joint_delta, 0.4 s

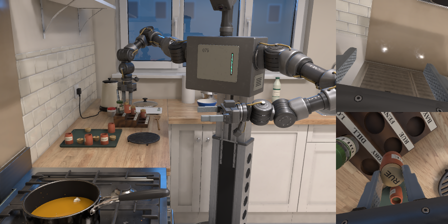R joints 64 122 -91 128 -63 -3 85, 122 -601 1068, 0 0 -100, -18 98 0, 33. L joints 67 62 -100 124 20 -6 65, 530 156 1209, 60 -80 -3, 80 60 0, 109. Torso joints 899. Base. Camera 1453 673 1496, -78 -57 -26, -59 81 1

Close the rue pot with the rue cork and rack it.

R522490378477581447454487 L499501500501501500499500 B500500500
